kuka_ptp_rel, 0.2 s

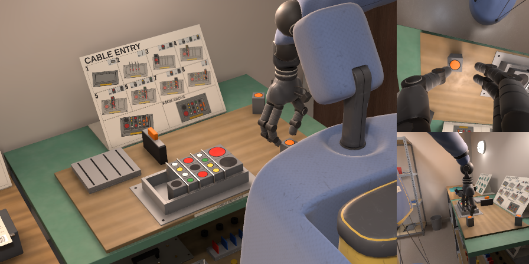R joints 130 43 -128 124 -65 20 64, 637 -236 990, 0 4 -100, -20 98 4, 50, tips 0 -37 177, 15 35 178, -15 35 178. Torso joints 618. Camera -682 598 1972, 78 -34 -53, -44 -90 -7

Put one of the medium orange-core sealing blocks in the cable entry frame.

PTP_REL {A1 0.43, A2 1.36, A3 -0.99, A4 -0.25, A5 -0.44, A6 -0.27, A7 -2.29}
SET_torso({t1 -1.0})
